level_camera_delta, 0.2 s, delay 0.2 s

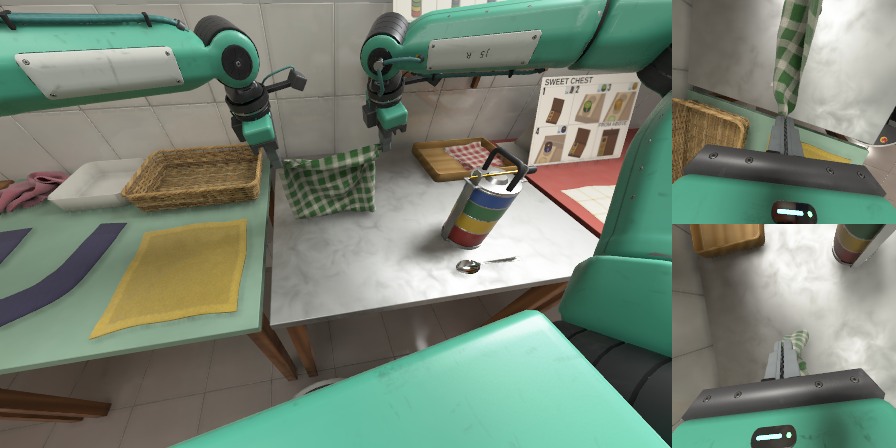R 120 268 516, 19 95 26, 27 21 -94, 2. L -132 268 442, 11 97 23, 26 19 -95, 2. Base. Camera 484, 0 73 68, 100 0 0

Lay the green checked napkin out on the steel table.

R520575432485500496498 L520573431485501496498 B500500500
